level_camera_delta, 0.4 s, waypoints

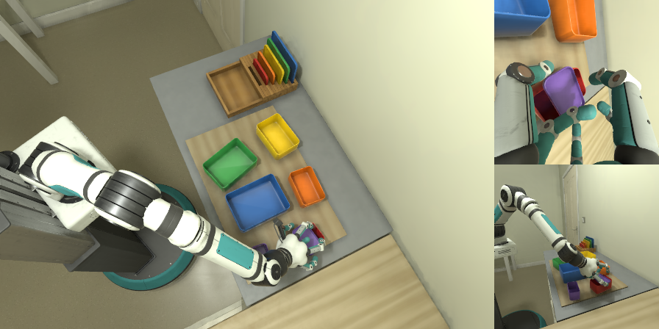R 219 1005 111, 62 67 41, 70 -23 -68, 104, tips 0 -67 147, 43 -14 147, 27 37 147, -40 54 147, 17 6 113. Base. Camera 1104, 2 94 35, 100 -2 0

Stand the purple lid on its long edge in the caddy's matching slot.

R500513501500500500499t500500500i500500500m500500500r500500500l500500501 B500500500
